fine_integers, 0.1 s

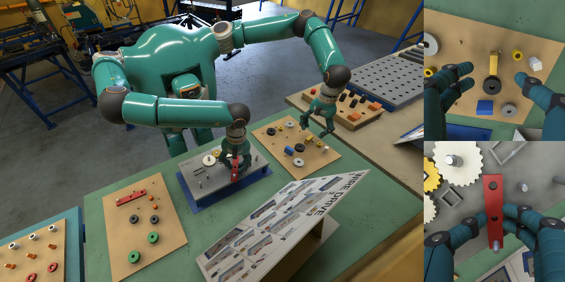R 476 23 79, 0 0 -100, 59 81 0, 17, tips 0 -17 145, 12 17 146, -12 17 147. L 483 387 76, 0 0 -100, 99 17 0, 52, tips 0 35 145, 12 -35 147, -12 -34 147. Base. Camera 809 -193 650, -62 26 -74, 46 89 -7
47611,2320,7886,-9770,-29830,61,1725,0,-1699,14491,1152,1744,14626,-1151,1727,14663,48286,38731,7617,-20219,-24027,-10,5250,0,3522,14546,1151,-3450,14698,-1152,-3426,14707,0,0,0

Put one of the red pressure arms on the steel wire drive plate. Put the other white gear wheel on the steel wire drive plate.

47625,2336,7901,-9770,-29826,65,204,0,-541,13987,1151,772,14273,-1152,662,14303,48288,38740,7644,-20219,-24031,-15,5253,0,3464,14545,1151,-3465,14713,-1152,-3468,14722,5,2,1
